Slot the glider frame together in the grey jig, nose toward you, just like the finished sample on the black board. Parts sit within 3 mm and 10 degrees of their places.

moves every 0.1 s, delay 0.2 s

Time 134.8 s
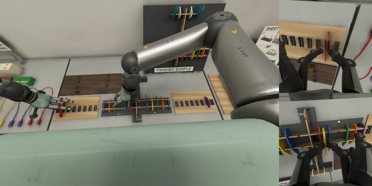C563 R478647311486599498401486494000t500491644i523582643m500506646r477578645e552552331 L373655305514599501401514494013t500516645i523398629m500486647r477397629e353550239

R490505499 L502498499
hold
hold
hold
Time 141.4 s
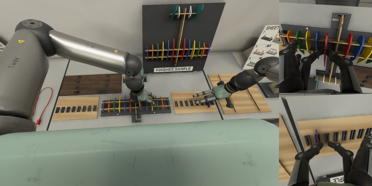C563 R612656317485599498401485494011t500485645i523601631m500514646r477599632e643550256 L501649312513599501401513495000t500508644i523422645m500493646r477421645e424552322

R500499499500500499500
hold
hold
hold
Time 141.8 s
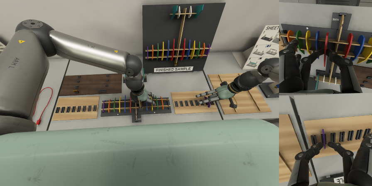C563 R614657317486599498401486494011t500485645i523601631m500514646r477599632e643550256 L501649312513599501401513495000t500508644i523422645m500493646r477421645e424552322

R498498500 L498500499
R497498500
L498500499
R498499499
L499499499
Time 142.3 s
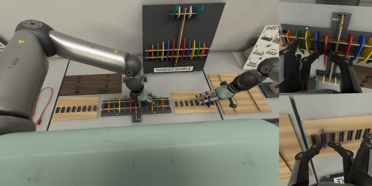C563 R614656317486599498401486494011t500485645i523601631m500514646r477599632e643550256 L501649312513599501401513495000t500508644i523422645m500493646r477421645e424553322

hold
hold
R500501499 L500502499500499499500
R500504499 L500504499
R499505499 L499505499501500499500
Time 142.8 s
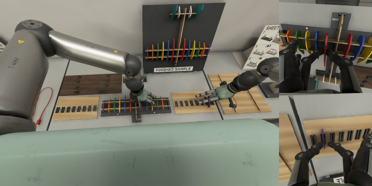C563 R614657317486599498401486494011t500485645i523601631m500514646r477599632e643550257 L501649312514599501401514495000t500508644i523422645m500493646r477421645e423553322

R499505499 L499505499
R500504499 L499505499
R500504499 L499505499
R499505498 L500505499
